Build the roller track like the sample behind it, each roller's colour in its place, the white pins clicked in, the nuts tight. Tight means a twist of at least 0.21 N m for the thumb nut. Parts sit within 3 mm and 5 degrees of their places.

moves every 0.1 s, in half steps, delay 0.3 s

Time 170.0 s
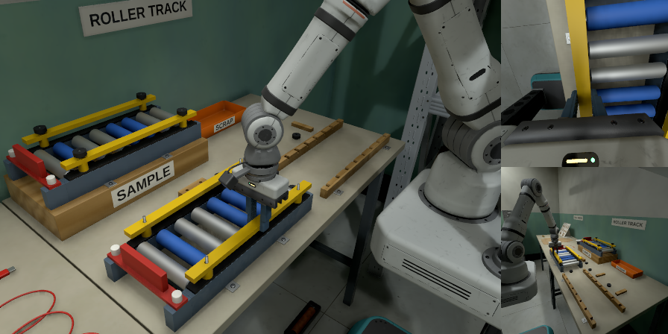C532 R507637413500600499421500562023e564505421

hold
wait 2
R501470502500500500504
R505444509500498500500
R519438542500492500500
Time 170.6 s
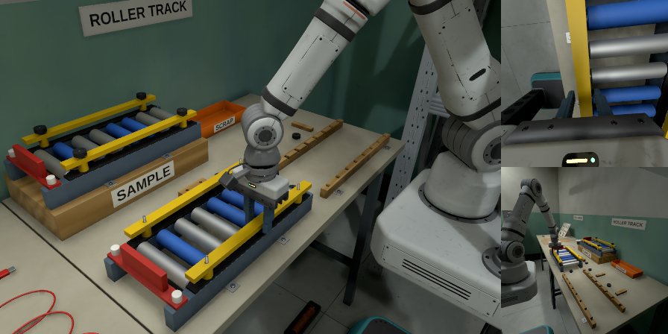C532 R507637413500600500421500562036e564505421

R533458580500486500500
R541480608500484500500
R545494615500482500500
R547500615500480500500
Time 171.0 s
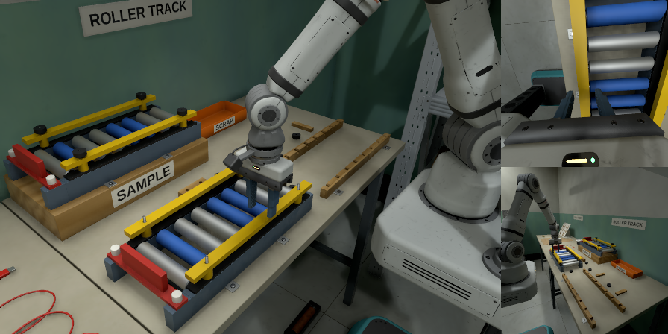C532 R510627418500600500419500559040e571501423

R546500616501480502500
R546500618503480501500
R546502616503482501500
R544516610502482499500
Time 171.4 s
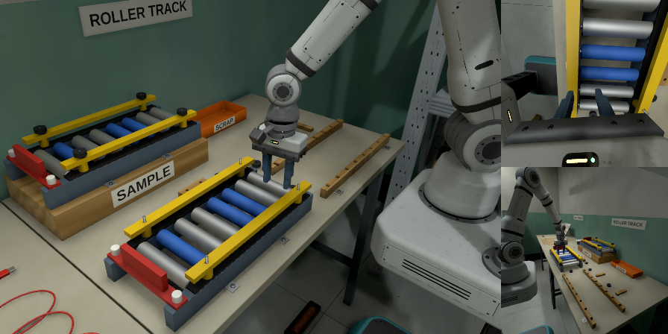C532 R519626441500600499412500548040e578497433

R539530600502484499500
R530546575502486499500
R518554549
R509548525502496499500
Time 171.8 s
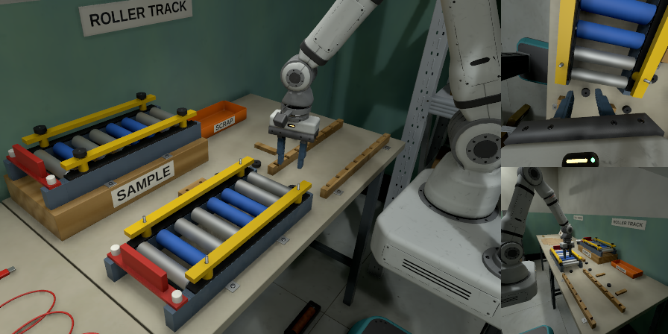C532 R529628463499600500407499536040e583496441

R503534510
R501516502
hold
hold
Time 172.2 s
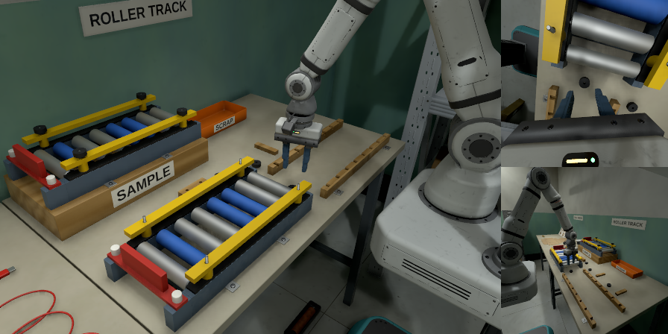C532 R533637472500600500405500531040e578500449

hold
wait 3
R500526500
R500554500
R500572500
